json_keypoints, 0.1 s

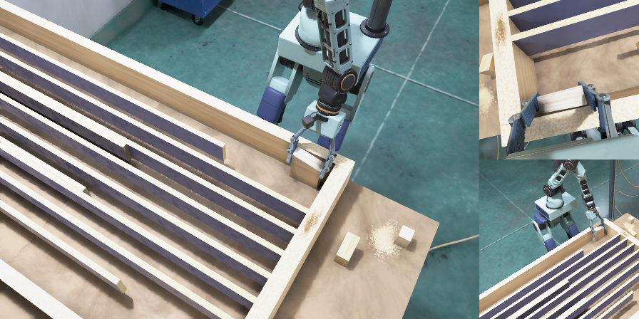R 380 152 98, 42 0 -91, 1 -100 1, 91. Camera 1056 359 1146, -47 -30 -83, -52 85 -2
{"arm": {"points": [329.6, 152.4, 206.4, 380.0, 207.6, 97.3, 380.7, 96.7, 98.0]}}

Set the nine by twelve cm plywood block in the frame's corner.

{"arm": {"points": [328.8, 152.6, 204.8, 379.0, 201.1, 95.7, 379.8, 103.6, 96.3]}}
